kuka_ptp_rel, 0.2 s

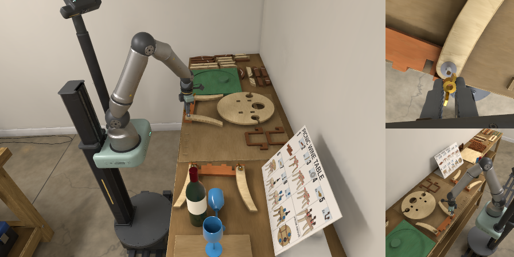R joints -6 25 37 123 -17 41 -149, 350 255 90, -9 1 -100, 39 -92 -4, 16. Torso joints 540. Base. Camera 501 -976 929, -8 78 -62, 100 4 -8

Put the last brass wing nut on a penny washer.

PTP_REL {A1 -0.29, A2 0.51, A3 -0.25, A4 -0.35, A5 -0.32, A6 -0.08, A7 0.22}
GRIP(0.0)
